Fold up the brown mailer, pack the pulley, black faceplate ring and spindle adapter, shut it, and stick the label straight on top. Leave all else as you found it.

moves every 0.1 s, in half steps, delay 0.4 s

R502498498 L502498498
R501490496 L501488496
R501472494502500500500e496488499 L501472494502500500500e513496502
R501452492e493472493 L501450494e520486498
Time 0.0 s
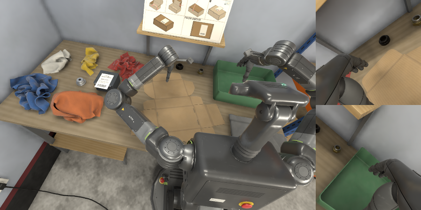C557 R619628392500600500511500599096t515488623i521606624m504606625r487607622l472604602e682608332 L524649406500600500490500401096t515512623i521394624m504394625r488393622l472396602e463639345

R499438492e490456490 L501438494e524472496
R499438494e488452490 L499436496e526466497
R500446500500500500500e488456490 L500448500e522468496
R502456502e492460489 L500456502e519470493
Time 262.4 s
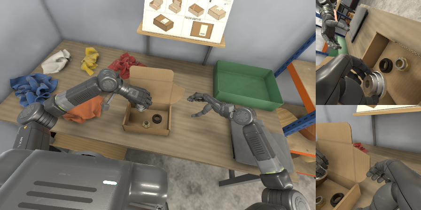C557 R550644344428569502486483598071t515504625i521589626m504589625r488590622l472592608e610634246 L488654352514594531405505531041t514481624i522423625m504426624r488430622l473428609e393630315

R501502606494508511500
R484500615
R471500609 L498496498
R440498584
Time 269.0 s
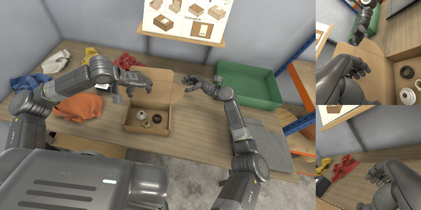C557 R544644379412547507508500600052t515513624i521580625m504580625r488581622l473583609e593636274 L488627349502598518408509461063t515492624i521414626m504414626r488414622l473412609e394615318

L503458506489460496500
L505458507489460496500
L506458509491460496500
L508456511491460496500
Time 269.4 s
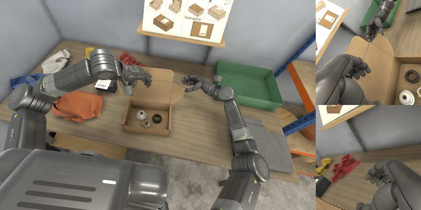C557 R544644379412547507508500600052t515513624i521580625m504580625r488581622l473583609e593636274 L488620350499599510423506437063t515492624i521414626m504414626r488414622l473412609e398608320

L511454514491460496500
L516454523491460494500
L525454536492460491500
L534462553489462494500
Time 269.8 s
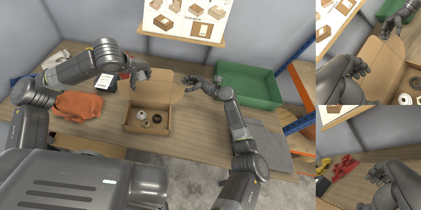C557 R544644379412547507508500600052t515513624i521580625m504580625r488581622l473583609e593636274 L489612351501600503443503418063t515492624i521414626m504414626r488414622l473412609e404601321

L540480566483464497500e581466498
L542500574480468500500e593470496
L537516573478476502500
L532524565478482504500
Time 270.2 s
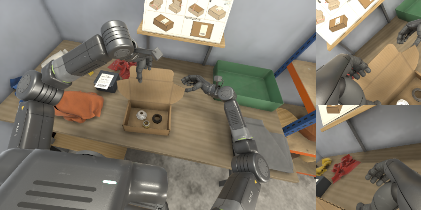C557 R544644379412547508508500600052t515513624i521580625m504580625r488581622l473583609e593636274 L493604356505600498465500406063t515492624i521414626m504414626r488414622l473412609e413594322

L520520541484488503500
hold
hold
L494498499
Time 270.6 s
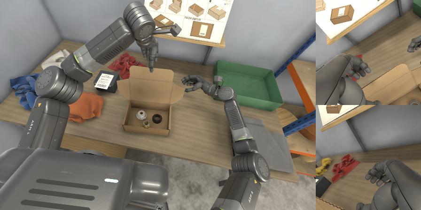C557 R544645379412547507508500600052t515513624i521580625m504580625r488581622l473583609e593636274 L502604371507598483488484402063t515492624i521414626m504414626r488414622l473412609e431588321

hold
hold
hold
L499516494t500498500i500502500m500502500r500502500l500501500
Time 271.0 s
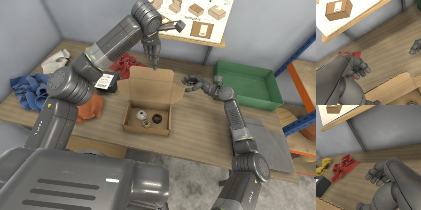C557 R544644379412547508508500600052t515513624i521580625m504580625r488581622l473583609e593636274 L504605375507597478492479403063t515492624i521414626m504414626r488414622l473412609e440587319

L496532491t500495500i500504500m500505500r500505500l500504500
L494542489i500504500
L494540489t500495500i500504500m500505500r500505500l500504500
L498542488t500496500i500505500m500506500r500505500l500503500
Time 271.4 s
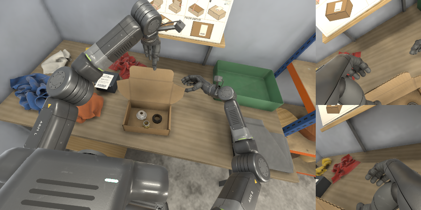C557 R544644379412547507508500600052t515513624i521580625m504580625r488581622l473583609e593636274 L504606375507597479492479403063t515492624i521414626m504414626r488414622l473412609e440587319

L498542488t500496500i500505500m500506500r500505500l500503500
L496540489t500496500i500505500m500506500r500505500l500503500
L496540489t500496500i500506500m500506500r500505500l500503500
L496540489t500496500i500506500m500506500r500506500l500503500e485522505
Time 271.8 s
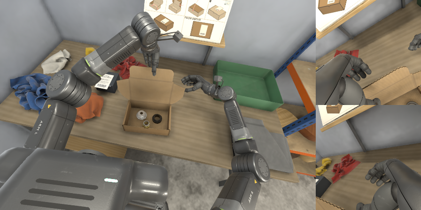C557 R544645379412547507508500600052t515513624i521580625m504580625r488581622l473583609e593636274 L504614373507598479492479402053t515487624i521419626m504420626r488420622l473417610e436592322

L496538489t500496500i500506500m500506500r500506500l500503500
L497524492t500496500i500506500m500506500r500506500l499503500
Lt500496500i500506500m500506500r500506500l499503500
Lt500496500i500506500m500506500r500506500l500504500
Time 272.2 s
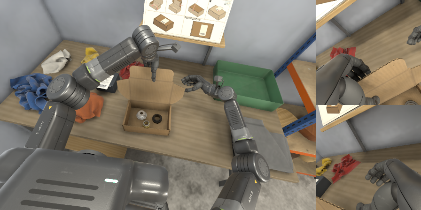C557 R544644379412547507508500600052t515513624i521580625m504580625r488581622l473583609e593636274 L504623371507598479492479402041t515482624i521426626m504428626r488426622l473421610e432598323

Lt500495500i500506500m500506500r500506500l500504500
Lt500495500i500506500m500506500r500506500l500504500
Lt500495500i500506500m500506500r500506500l500504500
Lt500495500i500506500m500506500r500506500l500505500
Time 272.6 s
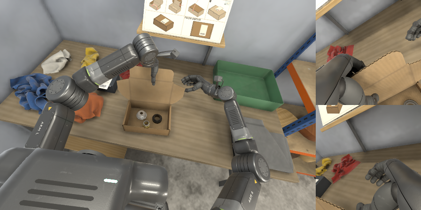C557 R544644379412547507508500600052t515513624i521580625m504580625r488581622l473583609e593636274 L503627370507597479492479403029t515478625i521433626m504435626r488433622l472424609e430601324

Lt500495500i500506500m500506500r500506500l500505500
Lt500495500i500506500m500506500r500506500l500505500
Lt500495500i500507500r500506499l500506500
Lt499495500m500503499l500506500
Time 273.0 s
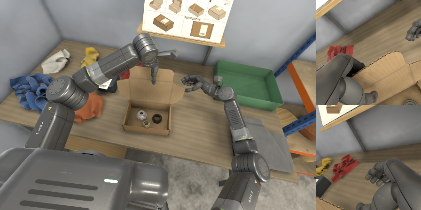C557 R544644379412547507508500600052t515513624i521580625m504580625r488581622l473583609e593636274 L503627370507597479492479403018t515473625i521439626m504441626r488440622l472429610e430601324

Lt499494500l500506500
Lt500494499l500506500
L497498496502500500500t501493498i499505498m500503499r500504500l500509500
L496496487508500499500t502482493i499512495m500506497l500510500
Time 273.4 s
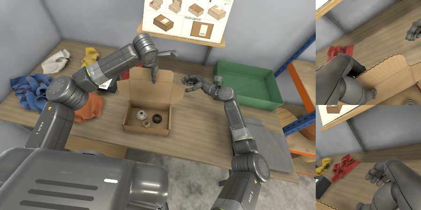C557 R544644379412547507508500600052t515513624i521580625m504580625r488581622l473583609e593636274 L503627370507597479492479403004t516466625i521447626m504448626r488448622l472436610e430601324

L496494476514500498500t503472487i498517492m501509495r501504498
L495494470520500498500t504470485i498517492m501509495r501505498
R497498494 L494494469520500498500i497517492
R492498477 L494494469520500498500m500509496l501502499
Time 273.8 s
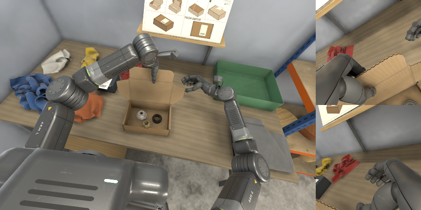C557 R544644379412547507508500600052t515513624i521580625m504580625r488581622l473583609e593636274 L503627370507598480492480402000t515464625i521450626m504449626r487449622l472445610e430601324

R487498460 L495494470518500497500r501505497
R487496464 L496500478512500498500r501506497
L498506488
Lt504470486r501504498
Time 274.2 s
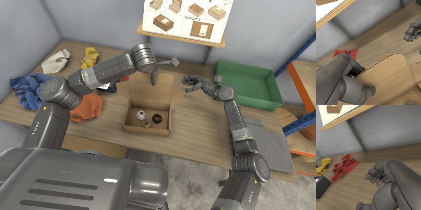C557 R544644379412547507508500600052t515513624i521580625m504580625r488581622l473583609e593636274 L503627366508599491491491401000t515462624i521451625m505450625r487450622l472450610e425602324

hold
hold
hold
hold
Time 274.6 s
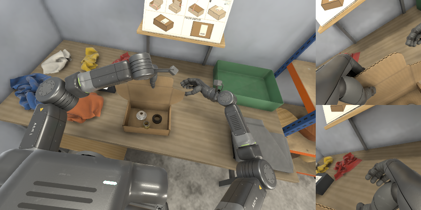C557 R542644373412547508509500600052t515513624i521580625m504580625r488581622l473583609e596637269 L503627362509600500491501400000t515463624i521451625m504451625r487451621l472451609e421603324

hold
R491498481
R485498464500498500500
R483498452500496500500
R485496452500494500500
R479496453500494500500
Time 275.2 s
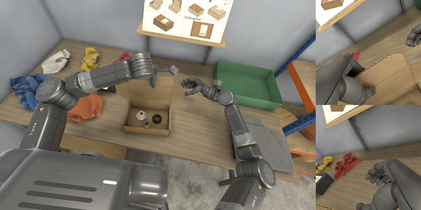C557 R542645373412547507508500600052t515513624i521580625m504580625r488581622l473583609e596637269 L503627362509600500491500400000t515463624i521451625m504451625r488451621l472451609e421603324

R474498458500492500500t500497500
R467498463500492500500t501495500e510496486
R460496469500492500500t501494500
R453494478t501492500
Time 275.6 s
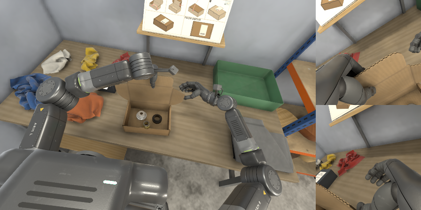C557 R540645366412547506506500600050t515515624i521580625m504580625r488581622l473583609e600638264 L503627362509600500491500400000t515463624i521451625m504451625r488451621l472451609e421603324

R449492487500496500500t501492501
R449490497500500500500t501493501
R450488507500504500500t502495501 Ll499501500
R455488518500512500500
